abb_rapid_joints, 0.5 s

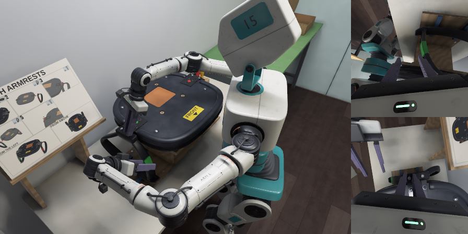R joints 101 -9 -83 57 91 -80 14, 538 167 314, 23 29 -93, 80 -60 1, 19. L joints 86 61 -88 78 136 -97 103, 420 263 242, -36 -66 -66, 93 -22 -28, 60. Torso joints 330. Base. Camera 86 816 1057, 25 -71 -66, -95 -31 -3
T_ROB_R: MoveAbsJ [101.5,-9.1,-82.8,56.8,91.0,-79.5,13.8], vmax, fine, tool0;
T_ROB_R: g_MoveTo 18.7;
T_ROB_L: MoveAbsJ [86.1,60.8,-88.2,77.6,136.4,-97.3,102.8], vmax, fine, tool0;
T_ROB_L: g_MoveTo 60.4;
Set_torso [329.5];
Set_base [0.0,0.0,0.0];

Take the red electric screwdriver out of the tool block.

T_ROB_R: MoveAbsJ [104.3,-4.7,-80.2,59.3,91.1,-81.9,14.9], vmax, fine, tool0;
T_ROB_R: g_MoveTo 29.7;
T_ROB_L: MoveAbsJ [86.2,60.7,-88.2,77.6,136.4,-97.2,102.9], vmax, fine, tool0;
Set_base [0.0,-0.1,0.0];
